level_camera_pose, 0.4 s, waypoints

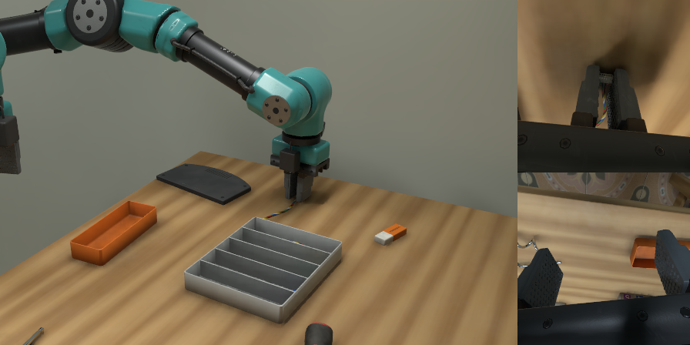R -373 382 827, 0 100 0, 15 0 99, 94. L 82 517 1087, -1 100 0, 83 1 -55, 13. Camera 1352, 1 40 91, 100 -2 0
R407596457500600500515500599094 L520629522499600500583501445013

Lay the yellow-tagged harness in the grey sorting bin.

L520614520499600500587501451000
